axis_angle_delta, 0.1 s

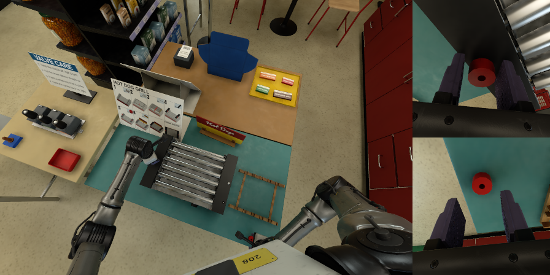R -35 -177 72, 0 0 -100, 81 -58 0, 45. L 474 178 173, 0 0 -100, -97 -24 0, 40. Base. Head -17 69. Camera 213 -16 942, 34 -11 -93, -29 -96 0

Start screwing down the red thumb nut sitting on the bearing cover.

right position: 0.0 0.0 0.0
left position: 0.0 0.0 0.0; gripper: 0.5
base: 0.0 0.0 0.0
